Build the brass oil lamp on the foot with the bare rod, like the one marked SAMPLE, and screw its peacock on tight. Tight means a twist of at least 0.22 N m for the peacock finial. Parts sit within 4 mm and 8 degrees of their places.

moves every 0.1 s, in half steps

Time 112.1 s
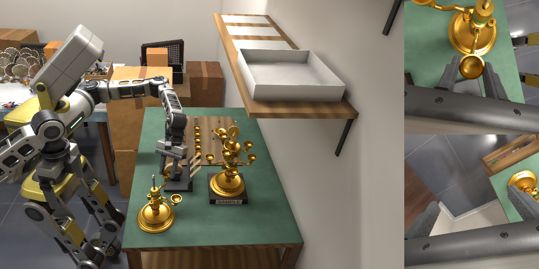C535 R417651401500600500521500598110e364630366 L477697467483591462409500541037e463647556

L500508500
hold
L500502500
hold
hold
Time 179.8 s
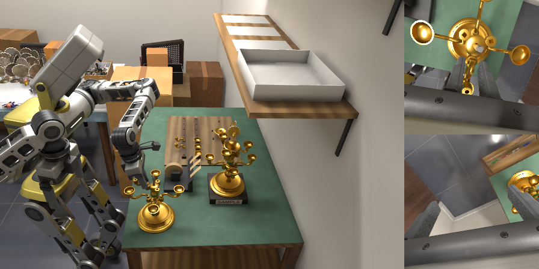C535 R417651401500600500521500598110e364630366 L461689447526597502508500400022e455632518

L493472503
L494460525
L497460554500500500506
L508476585
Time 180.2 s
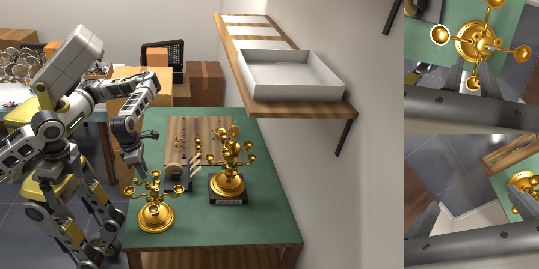C535 R417651401500600500521500598110e364630366 L460681455526597502508499400028e456628523

L517498602
L522514609
L522520611502502498500
L522522609
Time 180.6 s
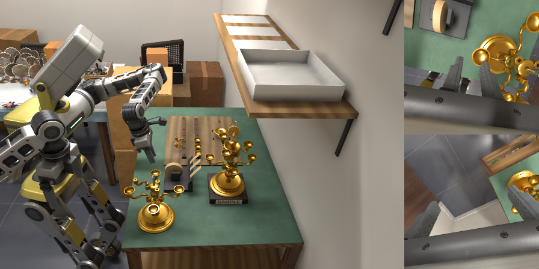C535 R417651401500600500521500598110e364630366 L465684478527596502507500400028e460629546

L523524607e492510608
L525526608
L525526608
L525528608500502498500
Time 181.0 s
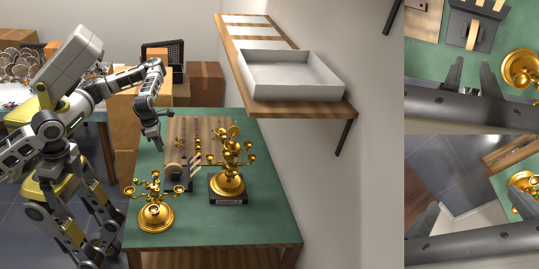C535 R417651401500600500521500598110e363630366 L470689501527596502507500400028e457632570

L525528606
L523530605
L523532605
L525534606
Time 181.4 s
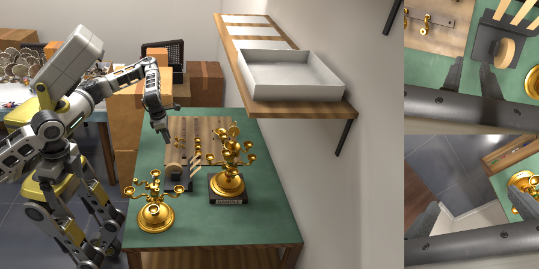C535 R417651401500600500521500598110e363630366 L475696524528596501506499400028e446640592

L527534606502500498500e430526579
L525536604
L526538602500502498500
L526542602
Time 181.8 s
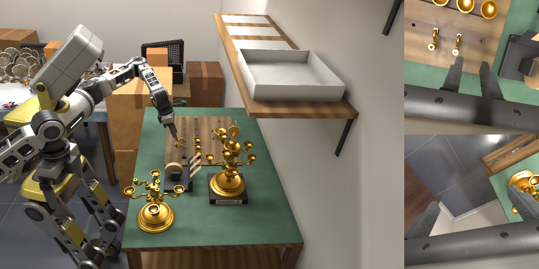C535 R417651401500600500521500598110e363630366 L481704546529596501505499400028e431647607

L526544600
L525548591
L523550579
L516542551
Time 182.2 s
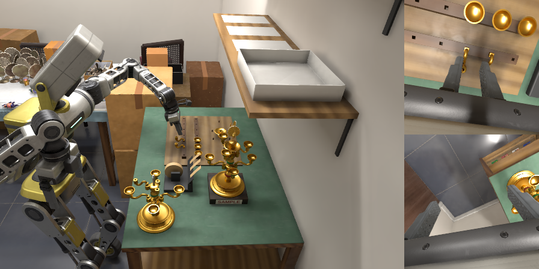C535 R417651401500600500521500598110e364630366 L486715565529596501505500400028e419652614

L509532522
L503518505
hold
hold
hold
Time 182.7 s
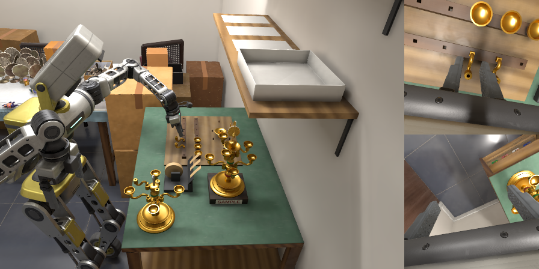C535 R417651401500600500521500598110e364630366 L487718566529596501505500400028e419652614

L502510498
L504524499
L506540499500502498500
L508548499
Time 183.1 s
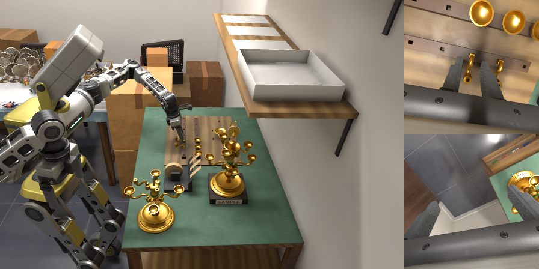C535 R417651401500600500521500598110e364630366 L488723566530595501505500400028e420653613

L504542499
L504528501
L502512500
hold
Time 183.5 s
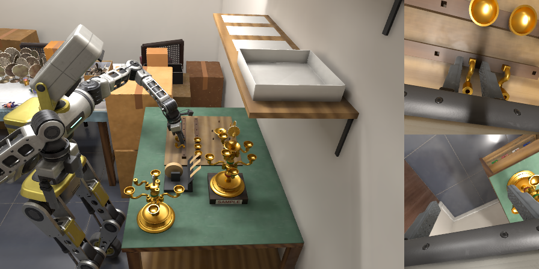C535 R417651401500600500521500598110e364630366 L489729566530595501504500400028e422654612

hold
L500502500500500502472
hold
L500500500500500500500
hold
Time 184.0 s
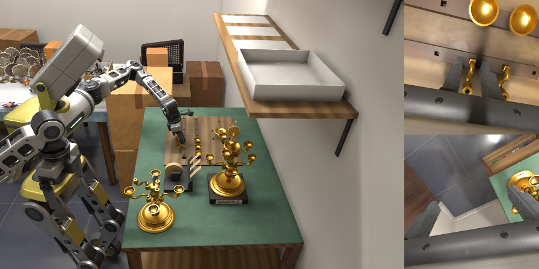C535 R417651401500600500521500598110e364630366 L489729566529596501504500400028e422654612

hold
hold
hold
hold
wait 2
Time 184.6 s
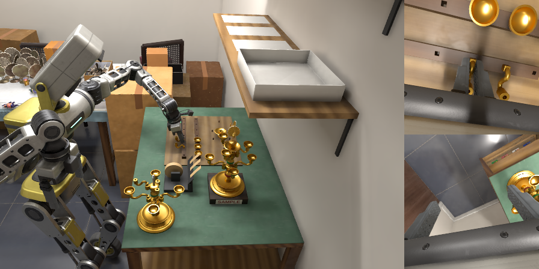C535 R417651401500600500521500598110e364630366 L489729566530596501504500400009e422654612

L500488500
L500474498
L498454486500502500500
L495440469500508500500
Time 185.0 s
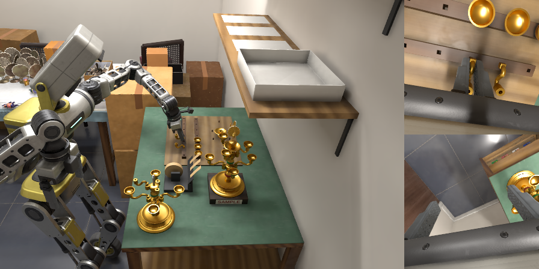C535 R417651401500600500521500598110e364630366 L489724565530596501504500400009e422653612

Re498500500 L492434440500522500500e518480491
L489434411500538500500
L485438394500554502500
L484444390500566502500
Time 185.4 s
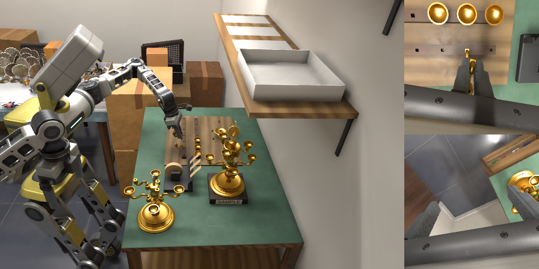C535 R417651401500600500521500598110e363630366 L486711551529596495483500401009e428649609

L484448390500570502500
L484450388500570502500e556468455
L485450386500570500500
L485454386500568500500
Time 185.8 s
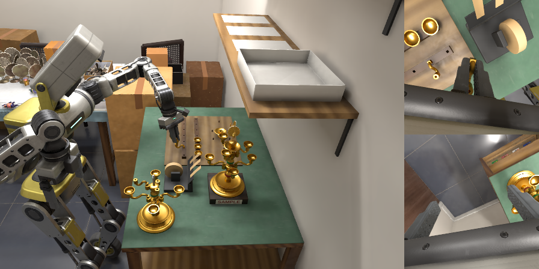C535 R417651401500600500521500598110e363630366 L483699524521596481432500427009e440643599

L483456386500568500500
L484458388500570500500
L484460388500570500500
L483462386500568500500e551480403
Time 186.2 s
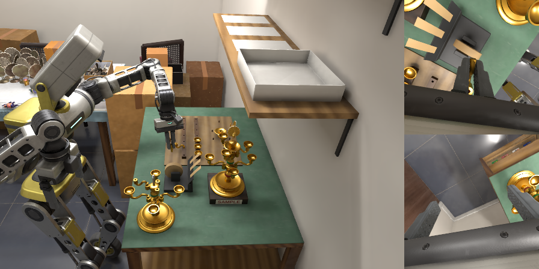C535 R417651401500600500521500598110e363630366 L479690499508596474404500470009e452639582

L483464386500566500500e544480396
L485466386500566500500e537486391
L485470386500566500500e530492383
L485474386500562498500
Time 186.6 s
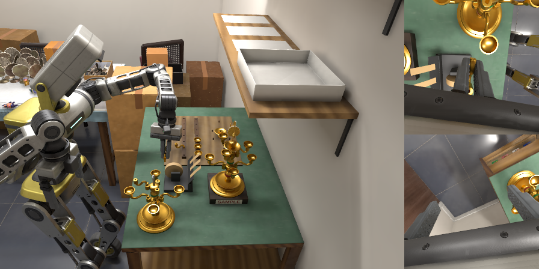C535 R417651401500600500521500598110e363630366 L475682474494596474402500520009e461636559

L484486392500546498500
L484496404500530500500
L490512438500514500500
L496522473
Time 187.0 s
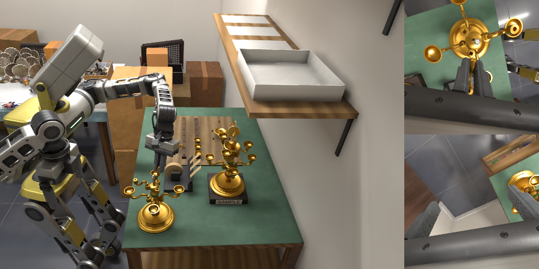C535 R417651401500600500521500598110e363630366 L472681455488597477410499543009e461636537

L501518494498500498500
hold
hold
hold
L500502502
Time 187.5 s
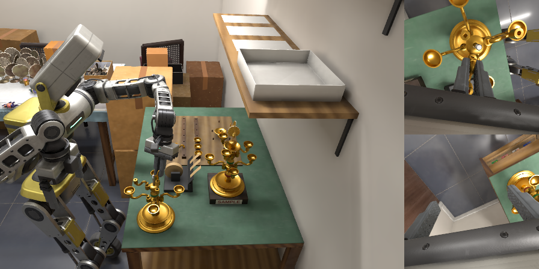C535 R417651401500600500521500598110e363630366 L472684454489596476410501543009e462637537

L500506502500502502500
L498510502
L498510500
L500510500
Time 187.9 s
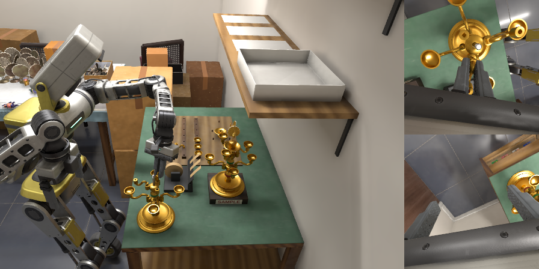C535 R417651401500600500521500598110e363630366 L472685454488596476410500544009e462638537

L500512500
L500512500
L500510500
L500510500
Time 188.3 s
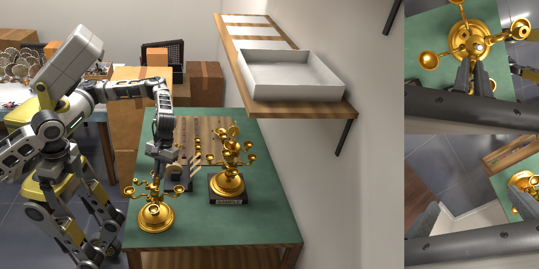C535 R417651401500600500521500598110e363630366 L472688454488596476410500544009e462640537

L500510500
L500506500
hold
hold
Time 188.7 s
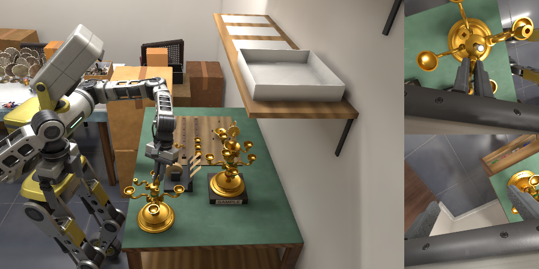C535 R417651401500600500521500598110e363630366 L472689454488596476410500544009e462640537

L500500500500496500500
L498500502500490500500
L495500503500482500500
L493498503500472500500
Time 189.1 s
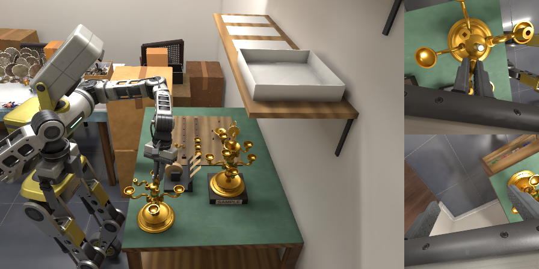C535 R417651401500600500521500598110e363630366 L471690454490596475406500535009e462640539

L491498503500462500500
L488500502500454500500
L486500502500446500500
L484500501500442500500e493470505
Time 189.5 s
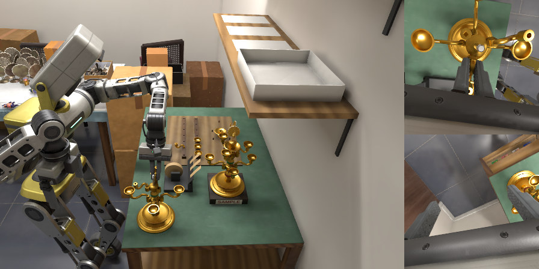C535 R417651401500600500521500598110e363630366 L469689455500596473400500499009e462636541

L484500499500440500500
L484498497500440502500
L485498493500442502500
L487500494502442500500
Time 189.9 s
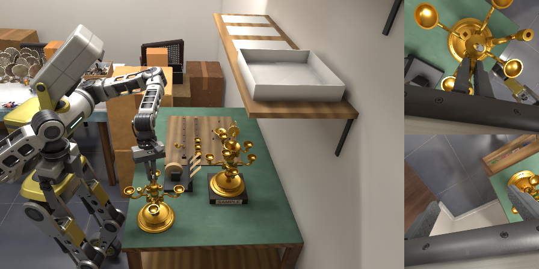C535 R417651401500600500521500598110e363630366 L465689454511596476410500457009e460630540

L487500492502440500500
L487500492500440500500
L489500490498444500500
L491500490500448500500
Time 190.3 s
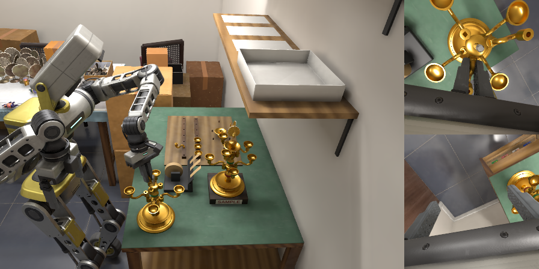C535 R417651401500600500521500598110e363630366 L463689453520596482432500427009e458625534

L493500491500456500500
L495498491500466500500
L497498493500478500500
L498500498500486500500
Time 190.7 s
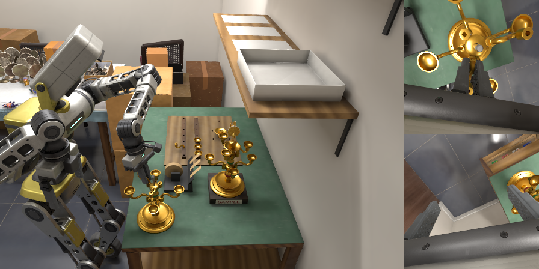C535 R417651401500600500521500598110e363630366 L462689451524596488454500411009e455623528

hold
hold
hold
L500500500500500500513
hold
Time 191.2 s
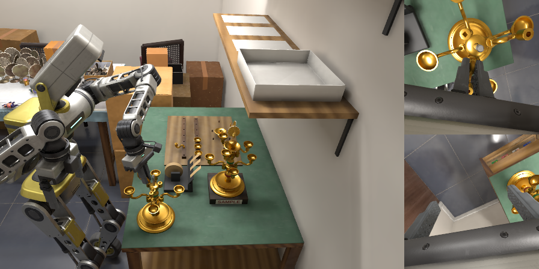C535 R417651401500600500521500598110e363630366 L462689451524596489456500410017e455623528

hold
hold
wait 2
L498486502
L495472507
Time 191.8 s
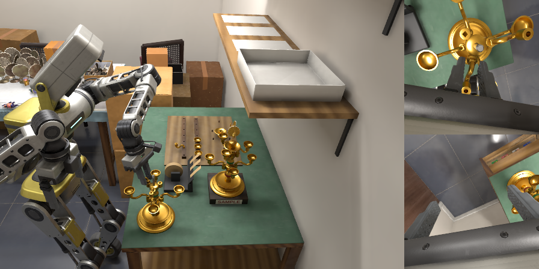C535 R417651401500600500521500598110e363630366 L462688451524596489456500410022e455623528

L493456529500498500500
L497452554500496500506e495468556
L508468583500494500500e499474581
L518490600500490500500e502488598
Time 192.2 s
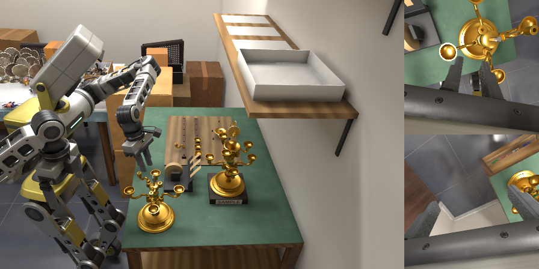C535 R417651401500600500521500598110e363630366 L462680462525596489458500409028e454617539

L524504610500486500500e499500603
L526512610500484500500e493506602
L526516610500484500500
L526518608500482500500
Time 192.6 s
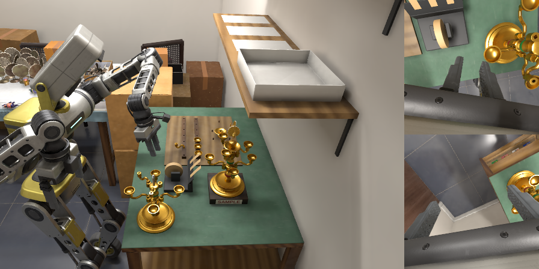C535 R417651401500600500521500598110e363630366 L467682485526596491468500405028e453618562

L526522608500482500500
L527526606500484500500
L527530606502484500500
L527532604502484498500e462532583
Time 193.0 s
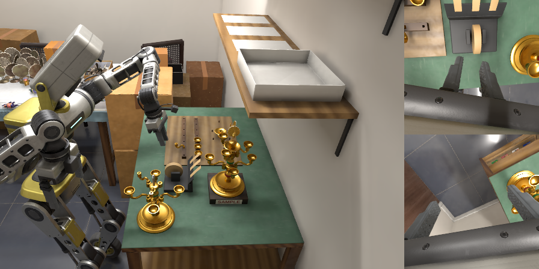C535 R417651401500600500521500598110e363630366 L473687508527596494481499402028e448625583

L527534602500484498500e456536578
L529536602500484500500e453540573
L530544600502484500500e455544565
L530548598502482498500e454544557
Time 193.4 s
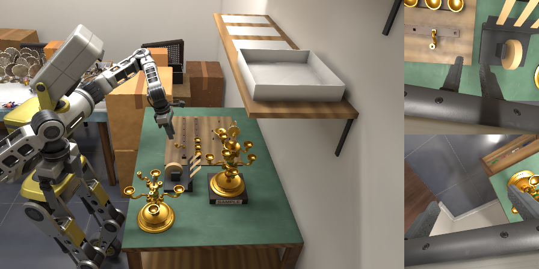C535 R417651401500600500521500598110e363630366 L479695531528596497492499400028e438634599

L529556592500482498500e455544549
L526562586500484500500e461540538
L525570571500490500500e474534524
L522574552502494498500
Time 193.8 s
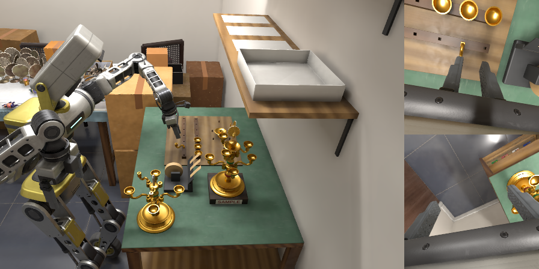C535 R417651401500600500521500598110e363630366 L485709549528596500503499400028e430643607

L515560529502496498500
L508540512e502522502
L504518501
hold
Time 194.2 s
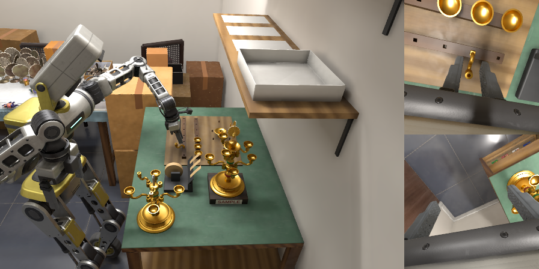C535 R417651401500600500521500598110e363630366 L487719553529596502505500400028e430647608

hold
hold
L502510500
L504522499498500500500
